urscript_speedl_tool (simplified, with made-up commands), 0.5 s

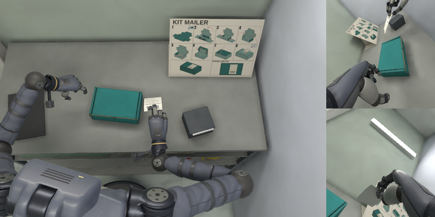R -30 1130 436, -7 44 89, -5 -90 44, 0, tips 15 42 123, 23 53 124, 6 54 124, -10 42 56, -22 42 51. L -369 1184 525, 0 100 0, -92 0 -40, 37, tips 15 -11 124, 15 -82 126, 6 -44 75, -10 -41 66, -21 -39 60. Base. Camera 1314, 1 93 36, 100 -1 0

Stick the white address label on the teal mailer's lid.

right: speedl(in_tool([0.214, 0.035, 0.079, -0.15, -0.19, 0.10]), a=5)
right: rq_move(255)
right: set_thumb([0.000, 0.000, 0.000])
right: set_index([0.000, 0.000, 0.000])
right: set_middle([0.000, 0.000, 0.000])
right: set_ring([0.000, 0.000, 0.000])
right: set_little([0.000, 0.000, 0.000])
left: speedl(in_tool([0.000, 0.000, 0.000, 0.00, 0.00, 0.00]), a=5)
left: rq_move(156)
left: set_thumb([0.000, 0.000, 0.000])
left: set_index([0.000, 0.000, 0.000])
left: set_middle([0.000, 0.000, 0.000])
left: set_ring([0.000, 0.000, 0.000])
left: set_little([0.000, 0.000, 0.000])
set_base([0.000, 0.000, 0.000])
